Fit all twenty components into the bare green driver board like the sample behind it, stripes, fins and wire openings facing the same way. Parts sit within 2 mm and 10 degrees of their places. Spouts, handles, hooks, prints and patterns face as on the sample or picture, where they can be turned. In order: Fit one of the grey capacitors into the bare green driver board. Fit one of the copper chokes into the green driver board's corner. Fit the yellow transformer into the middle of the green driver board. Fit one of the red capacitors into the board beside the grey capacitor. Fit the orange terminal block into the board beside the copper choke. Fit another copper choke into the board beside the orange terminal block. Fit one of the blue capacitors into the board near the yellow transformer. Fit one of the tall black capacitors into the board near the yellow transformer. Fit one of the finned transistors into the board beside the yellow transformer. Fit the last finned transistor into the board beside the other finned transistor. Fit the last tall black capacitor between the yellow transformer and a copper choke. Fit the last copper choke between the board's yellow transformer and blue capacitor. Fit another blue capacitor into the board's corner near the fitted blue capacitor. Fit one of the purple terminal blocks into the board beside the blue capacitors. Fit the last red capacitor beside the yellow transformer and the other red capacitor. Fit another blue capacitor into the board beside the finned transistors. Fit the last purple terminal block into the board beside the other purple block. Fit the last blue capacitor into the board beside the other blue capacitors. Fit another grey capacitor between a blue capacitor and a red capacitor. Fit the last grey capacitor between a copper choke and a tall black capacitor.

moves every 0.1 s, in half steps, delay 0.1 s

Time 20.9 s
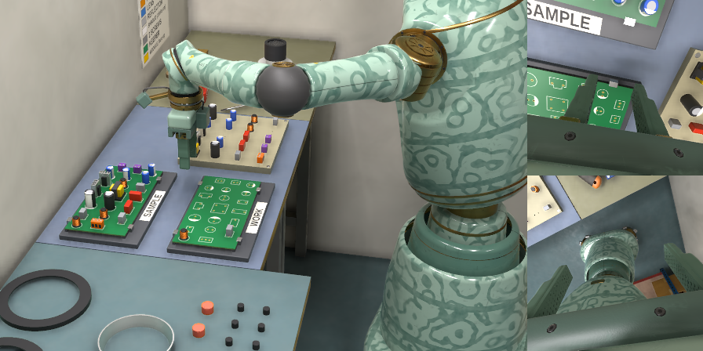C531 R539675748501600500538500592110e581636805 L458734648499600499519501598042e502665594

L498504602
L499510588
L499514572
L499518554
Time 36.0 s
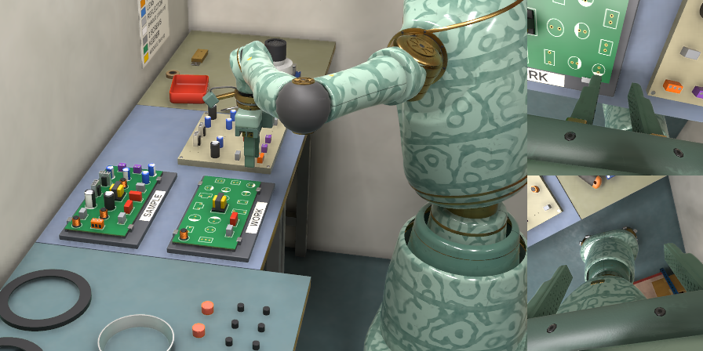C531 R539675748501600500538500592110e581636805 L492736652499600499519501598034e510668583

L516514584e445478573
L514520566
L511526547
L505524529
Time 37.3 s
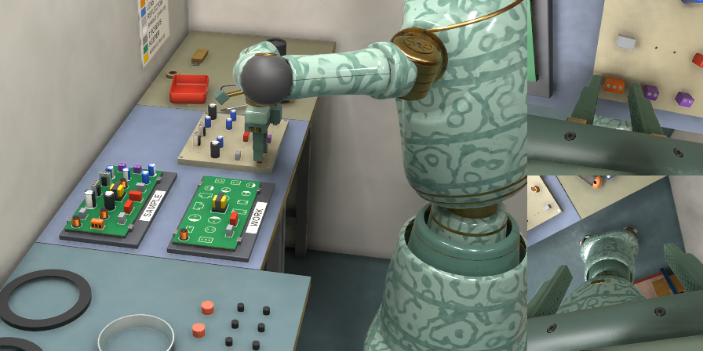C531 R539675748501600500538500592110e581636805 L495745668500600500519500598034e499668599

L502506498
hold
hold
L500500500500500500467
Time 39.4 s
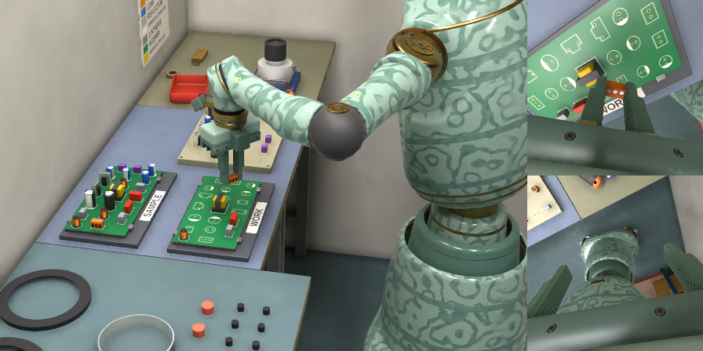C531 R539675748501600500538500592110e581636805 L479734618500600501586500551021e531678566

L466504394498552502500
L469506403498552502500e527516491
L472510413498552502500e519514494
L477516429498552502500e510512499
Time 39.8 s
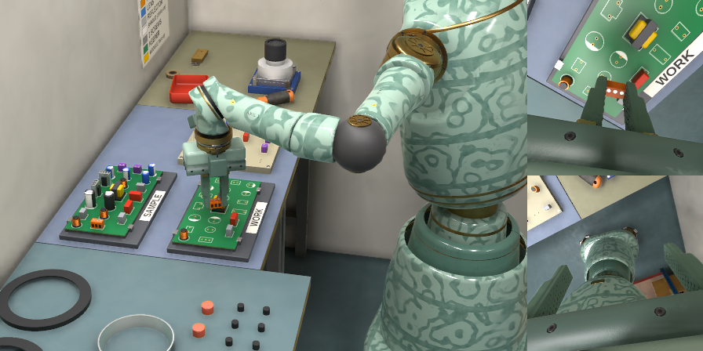C531 R539675748501600500538500592110e581636805 L473735598499600500599500514021e538681563

L481520446498550500500
L489520467498542500500
L496518483498530502500
L499512494500516502500
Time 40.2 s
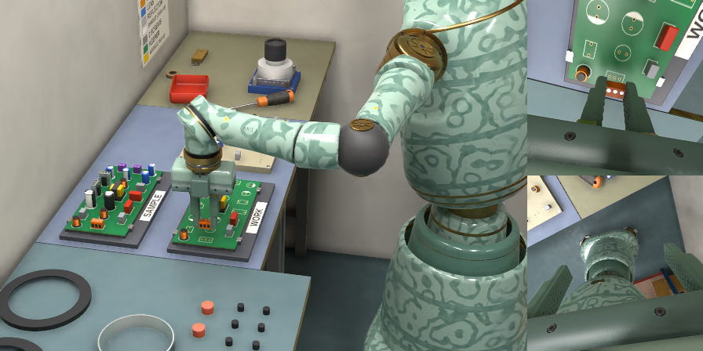C531 R539675748501600500538500592110e581636805 L470739589500600499599500483021e538682563

hold
hold
hold
L502510500
L504520500
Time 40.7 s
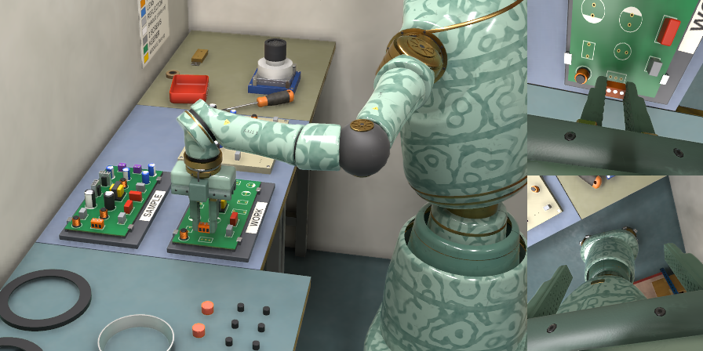C531 R539675748501600500538500592110e581636805 L470740589499600500598501481021e538682563

L502522500
L502516502
L500512500
L500510500
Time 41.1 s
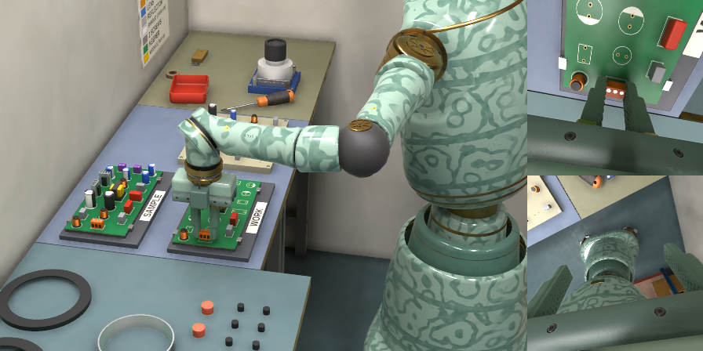C531 R539675748501600500538500592110e581636805 L470745590499600500598501481021e538682563

hold
hold
hold
L502502500500500500510
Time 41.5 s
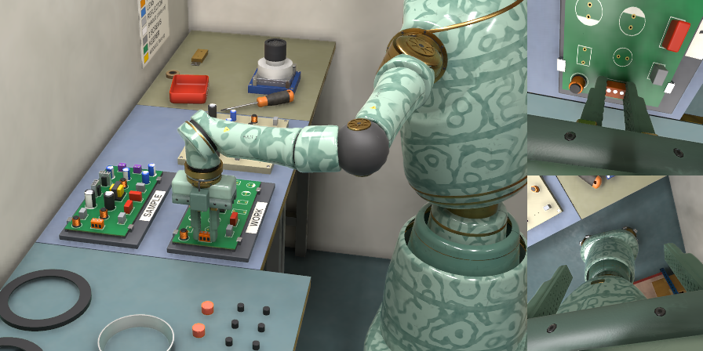C531 R539675748501600500538500592110e581636805 L470745590499600499598501481021e538682563

L502500500500500500507
L500496500
L502492500
L502480504
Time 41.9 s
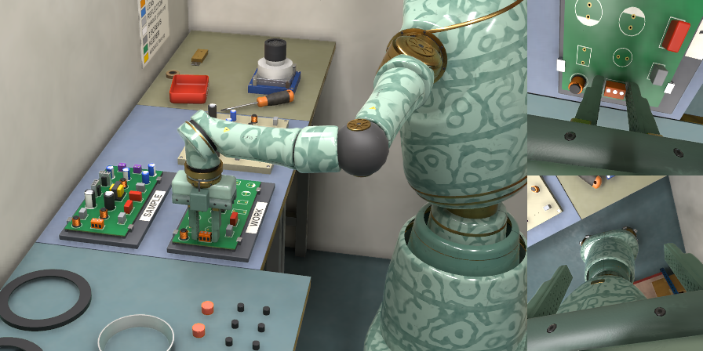C531 R539675748501600500538500592110e581636805 L470745590499600499598500481028e538682563

L503470514
L508462539
L512462565
L516472586
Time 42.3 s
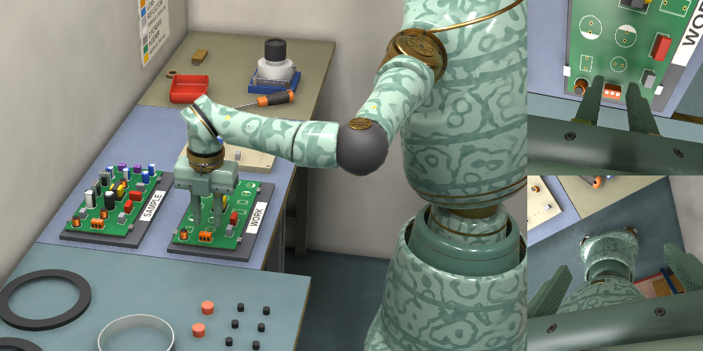C531 R539675748501600500538500592110e581636805 L472738598499600499598501481028e537680564

L519482598
L520490602
L520496604
L518500604e443472533
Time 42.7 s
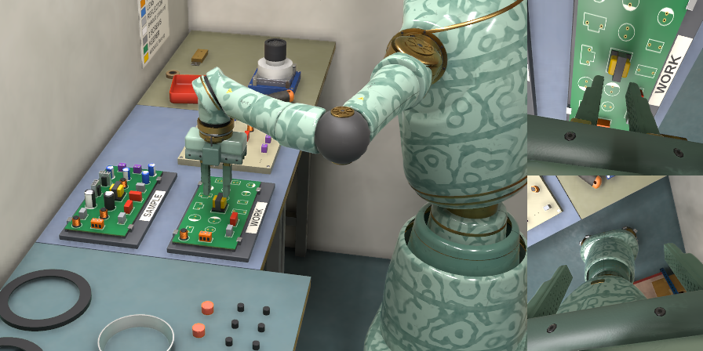C531 R539675748501600500538500592110e581636805 L475735619499600499598501481028e527677568

L518500604
L518498604
L520500604
L520500604e435470568
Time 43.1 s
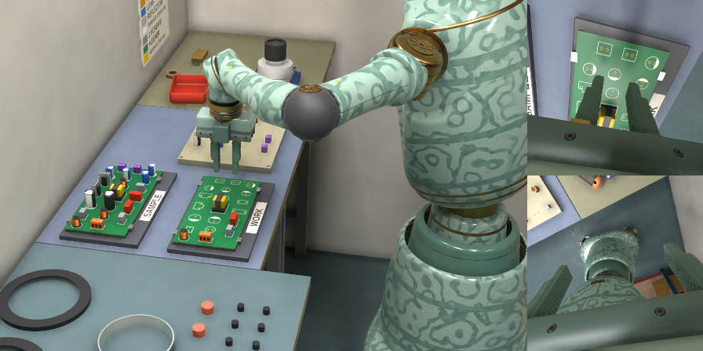C531 R539675748501600500538500592110e581635805 L479736642499600499598501481028e514671579

L518498604
L518498604
L518498604
L518498604502498500500
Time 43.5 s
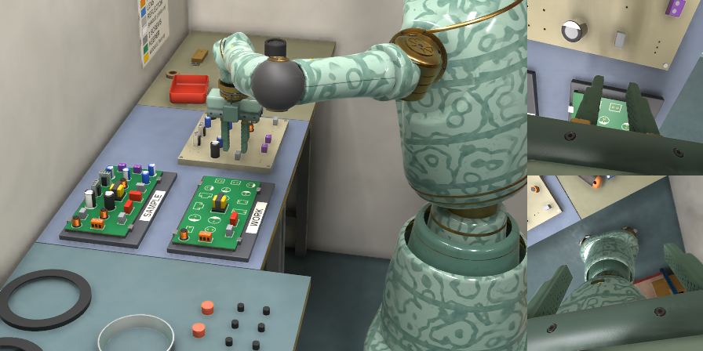C531 R539675748501600500538500592110e581636805 L483736664499600499598501481028e501665596

L518498606
L518498606
L518498606e472482604
L516500604
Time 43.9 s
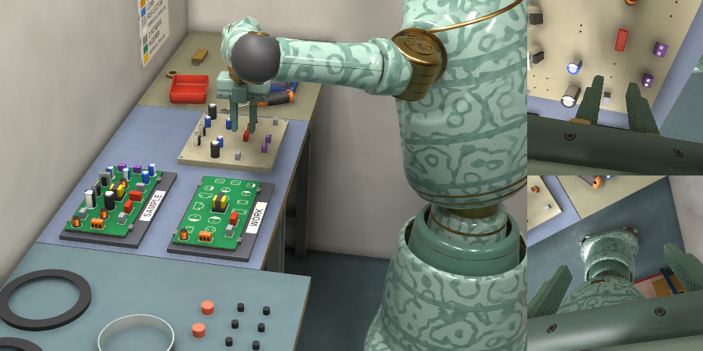C531 R539675748501600500538500592110e581636805 L487736687499600499598501482028e493661617

L516502602
L515506596
L514508586
L511514569
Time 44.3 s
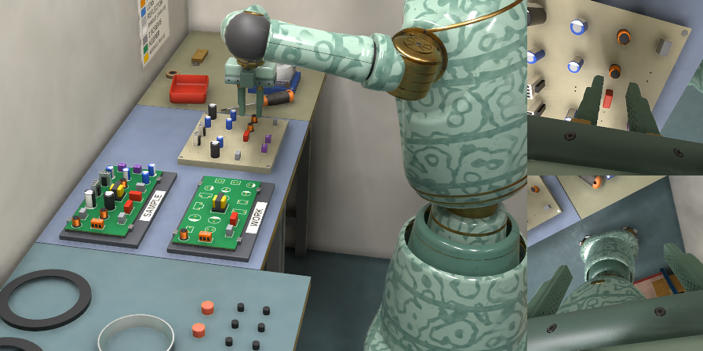C531 R539675748501600500538500592110e581636805 L491737707499600499598500482028e491661638

L507518551
L503518530
L500516516
L499510506
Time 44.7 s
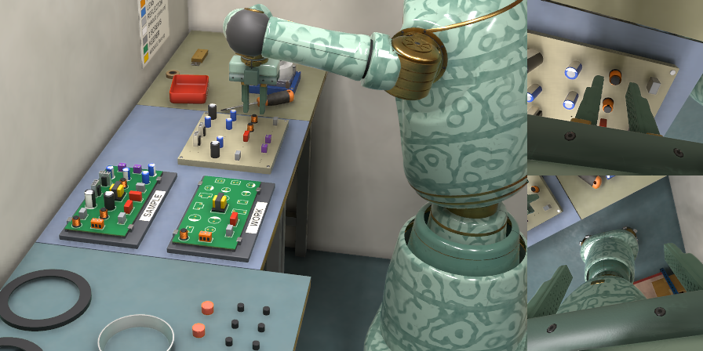C531 R539675748501600500538500592110e581636805 L492741715499600500598501482028e491664646

hold
hold
hold
L502510498
L502520498
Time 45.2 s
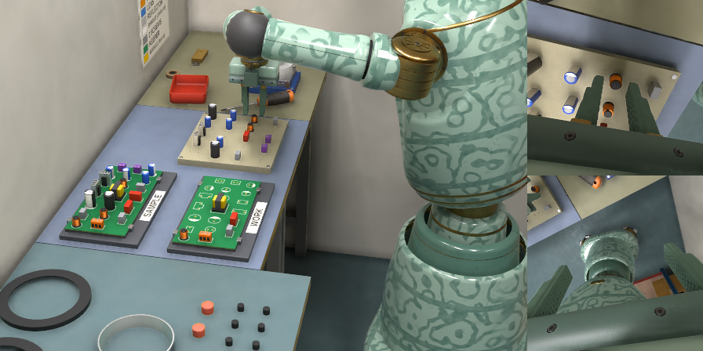C531 R539675748501600500538500592110e581636805 L492742716499600500598501482028e490665646

L502522500
L500516500
L500508500
hold
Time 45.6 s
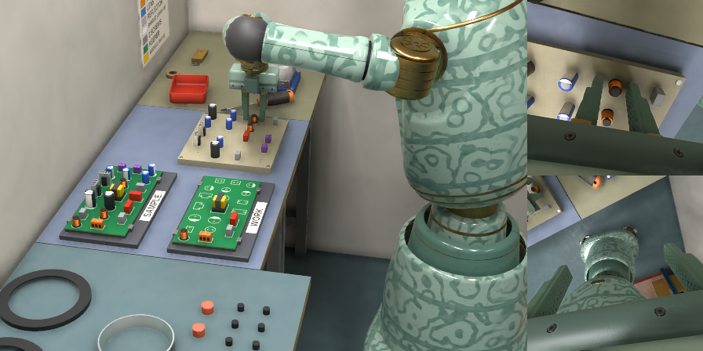C531 R539675748501600500538500592110e581636805 L492746715499600500598501482028e490668646

hold
hold
L502500498500500500472
hold
hold
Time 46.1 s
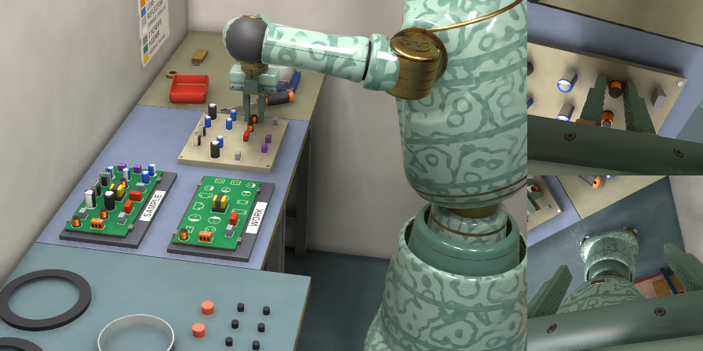C531 R539675748501600500538500592110e581636805 L492746715499600500598501482014e490668646

L500498500
L500490500
L500474500
L500460484500496500500
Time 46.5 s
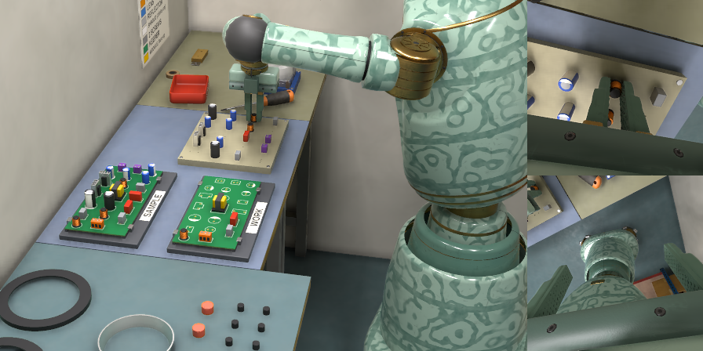C531 R539675748501600500538500592110e581636805 L492744715499600500598501482014e490666646

L494450455500486500500
L487456426500476500500
L483470406500468500500
L484484394498464498500
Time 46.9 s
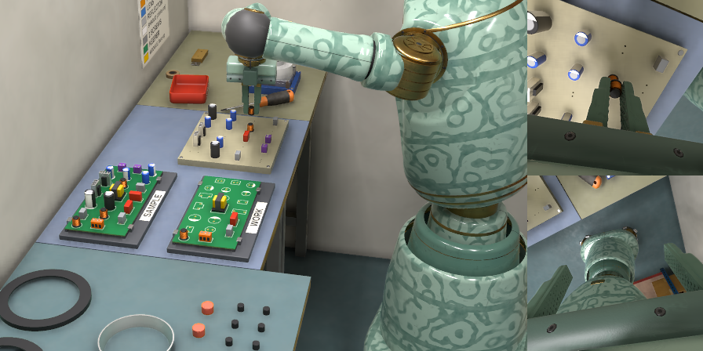C531 R539675748501600500538500592110e581636805 L489736702499600501600501498014e491660631

L483494390498462498500e518484397
L481498390498462500500
L483498390498462500500
L483500390500462500500
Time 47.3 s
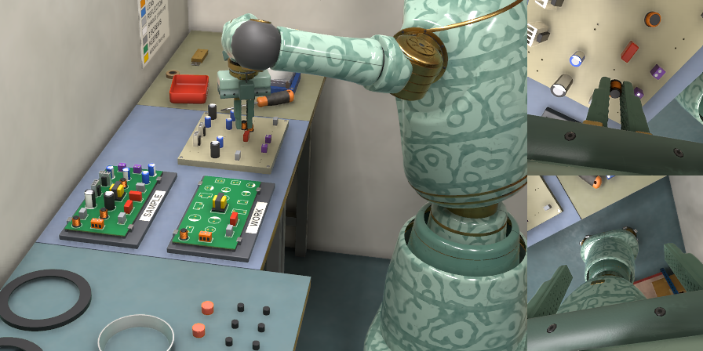C531 R539675748501600500538500592110e581636805 L485735678499600500597501525014e496658609

L481500388500462500500
L481500388498462500500
L483500390498462500500e555536407
L481500390498462500500
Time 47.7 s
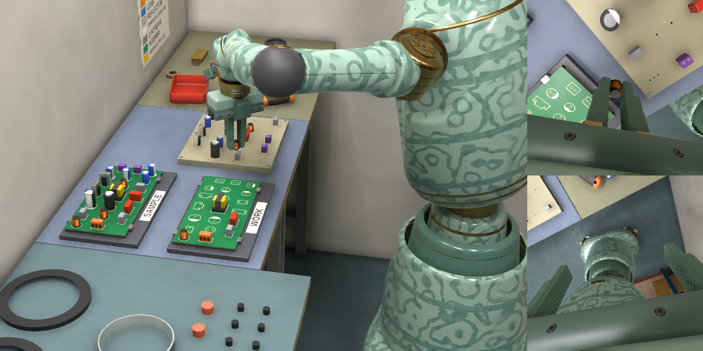C531 R539675748501600500538500592110e581636805 L481735655499600501586501551014e507663587

L481500388498462500500
L481500388498462500500
L481500388498460500500
L481500388498460500500
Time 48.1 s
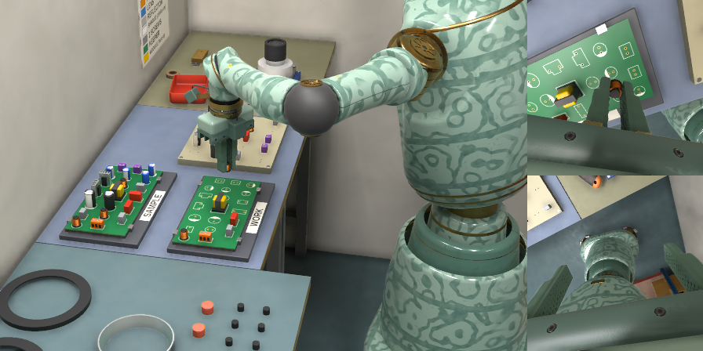C531 R539675748501600500538500592110e581636805 L477734631499600500568500573014e521672573

L481502388498462500500
L482504394498462500500
L485508402498462500500
L486514416498462500500
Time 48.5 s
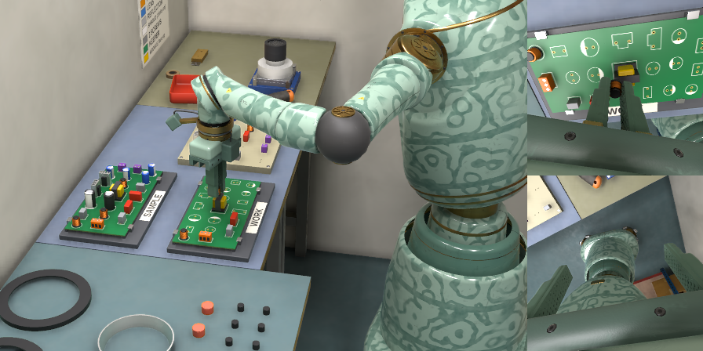C531 R539675748501600500538500592110e581636805 L474735609499600500545500589014e533679565

L488518433498462500500
L492520455498466500500
L496520476500474502500
L499514490500484502500
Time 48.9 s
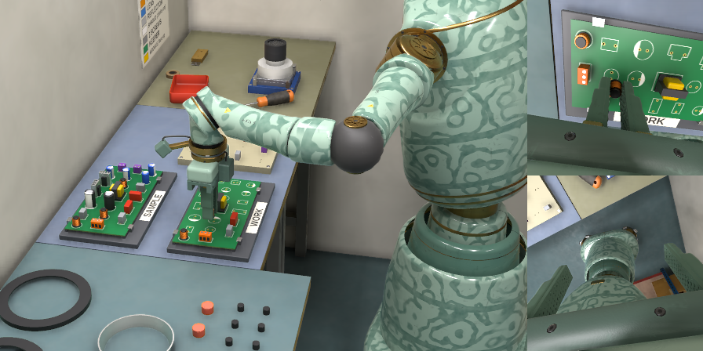C531 R539675748501600500538500592110e581636805 L472740598499600500522500598014e536681564

L500506496500492500500
hold
hold
L502508500
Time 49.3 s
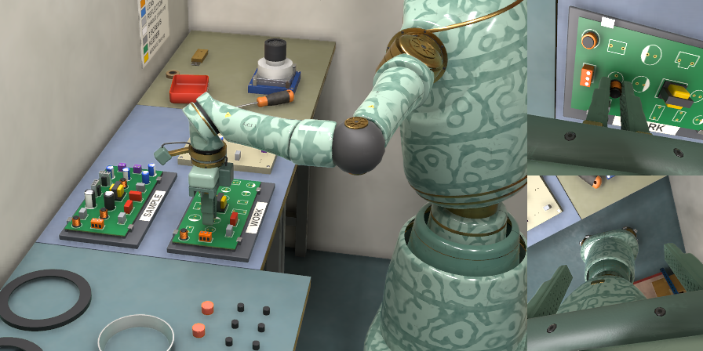C531 R539675748501600500538500592110e581636805 L472741598499600500518500598014e536681564

L502516500
L502516500
L502514500
L502512500
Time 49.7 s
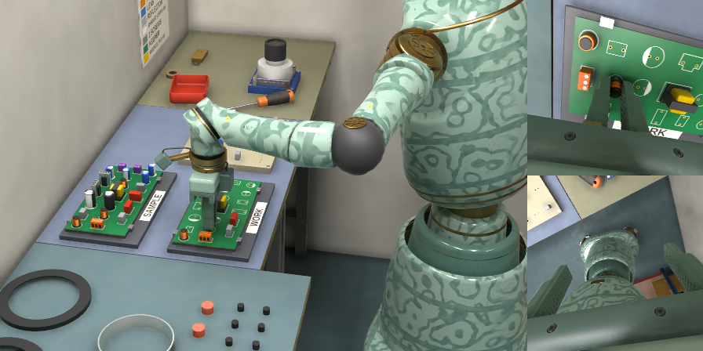C531 R539675748501600500538500592110e581636805 L472744598499600500518500598014e536681564

L500510500
hold
hold
hold
L502500500500500500513
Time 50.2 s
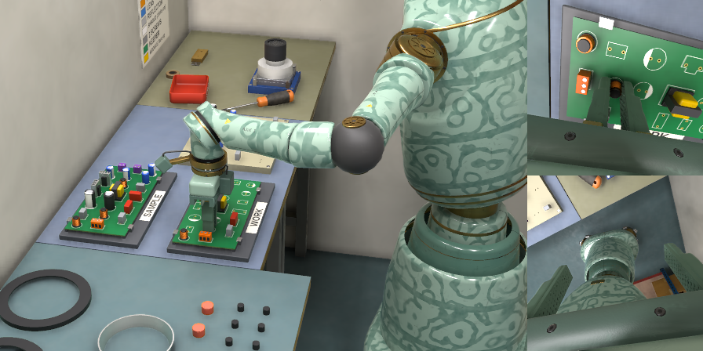C531 R539675748501600500538500592110e581636805 L472745598499600500519500598014e536681564

hold
L502498500
L500492500
L500480500
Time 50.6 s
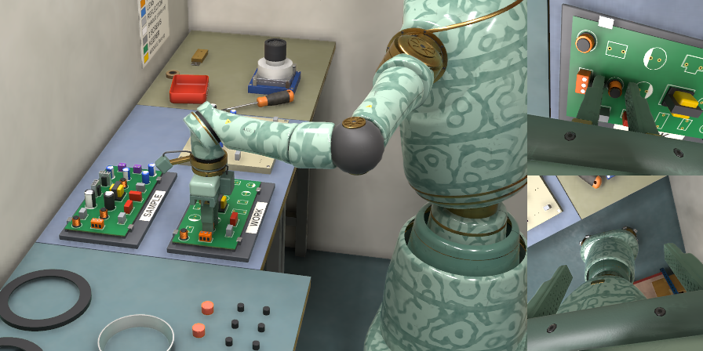C531 R539675748501600500538500592110e581636805 L472745598499600500519501598027e536681564

L502466502
L504452522
L503448549
L504466581
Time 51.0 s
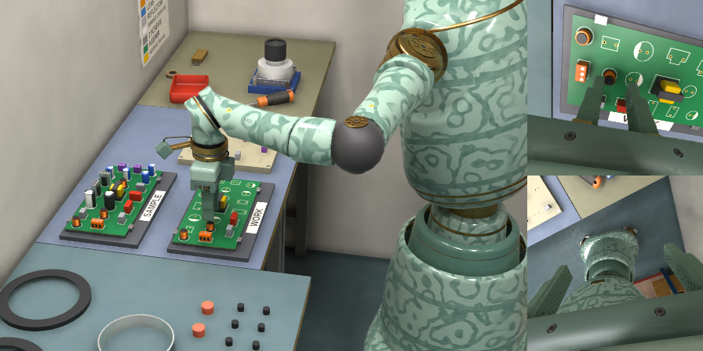C531 R539675748501600500538500592110e581636805 L472736603499600500519500598027e535680564

L506488601
L507498611
L509500613e434464542
L509500613
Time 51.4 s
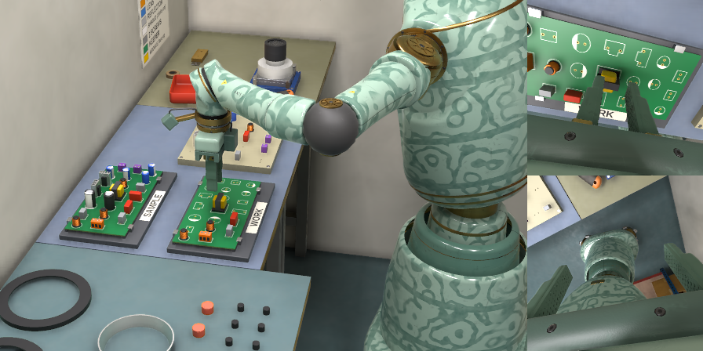C531 R539675748501600500538500592110e581636805 L473735626499600499519501598027e522673572

L507498613
L509500613
L507498613
L509500613e440470583
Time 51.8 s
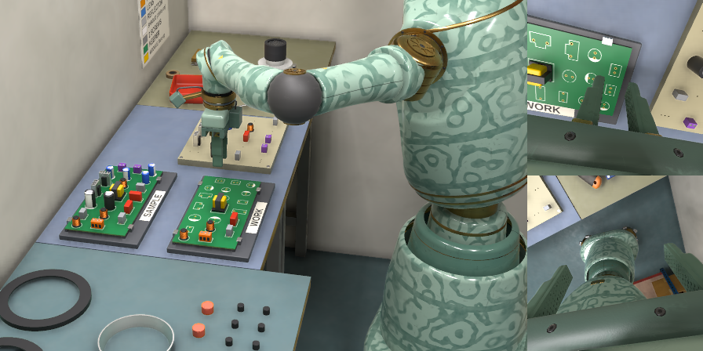C531 R539675748501600500538500592110e581636805 L475734650499600499519501598027e507666586

L507500613e445470589
L507498613
L507498613
L507498613
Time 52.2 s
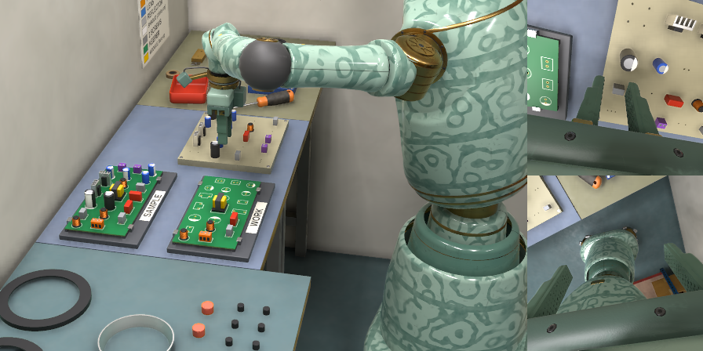C531 R539675748501600500538500592110e581636805 L477735675499600499519501598027e496661607

L507500613
L507500613
L505500613
L506504603
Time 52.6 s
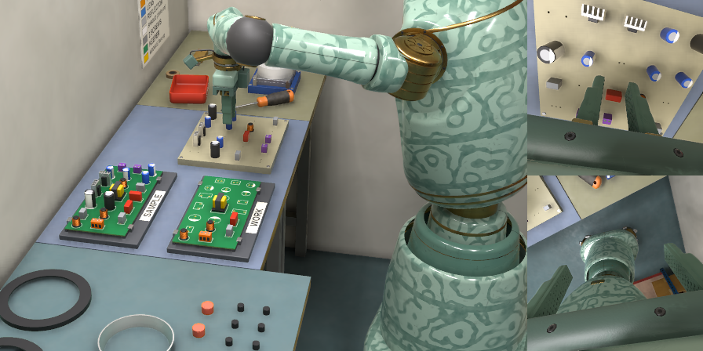C531 R539675748501600500538500592110e581636805 L478735699500600499519501598027e491660630

L505510593
L503514575
L503518557
L501520534
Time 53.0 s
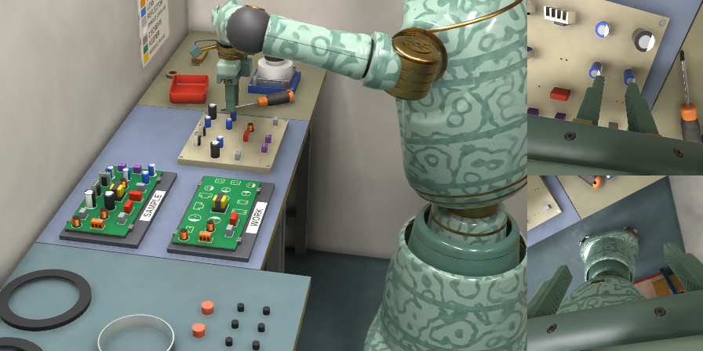C531 R539675748501600500538500592110e581636805 L479738715500600500519500598027e491663646

L500518516
L500510504
L500502500500498500500
hold
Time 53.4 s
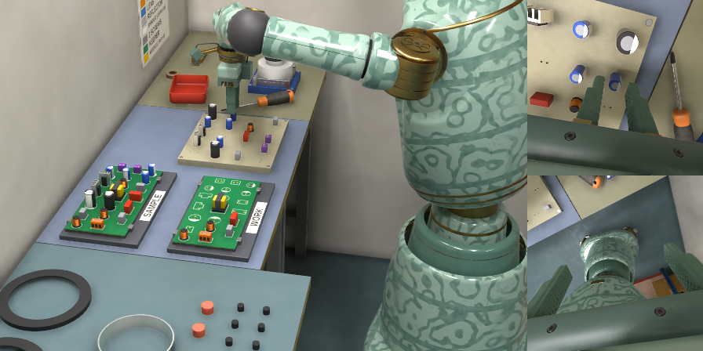C531 R539675748501600500538500592110e581636805 L479741718500600500518500598027e491665649

hold
L500512500500502500500
L500522500500504500500
L500524500
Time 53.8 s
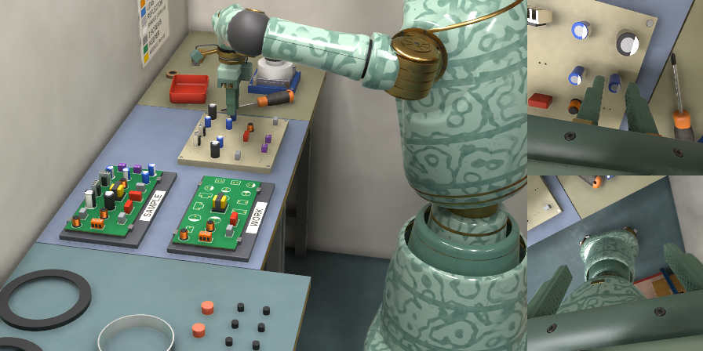C531 R539675748501600500538500592110e581636805 L479743718500600500519500598027e491666649

L500518500
L500510500
hold
hold
